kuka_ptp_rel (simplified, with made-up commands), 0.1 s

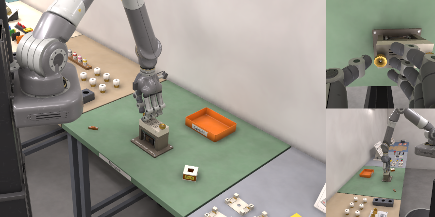R joints -43 46 -10 117 20 22 72, 441 254 134, 0 1 -100, 40 -92 -1, 33, tips 0 -29 176, 30 26 178, 0 27 178, -30 26 178. Torso joints 964. Base. Camera 62 -1297 1123, 24 82 -52, 97 -25 4

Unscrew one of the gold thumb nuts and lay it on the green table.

PTP_REL {A1 -2.01, A2 0.81, A3 -2.66, A4 -0.58, A5 4.57, A6 2.17, A7 7.62}
GRIP(28.7)
SET_thumb({thumb_x 0.0, thumb_y 3.0, thumb_z 0.0})
SET_middle({middle_x 0.0, middle_y -1.9, middle_z -0.1})
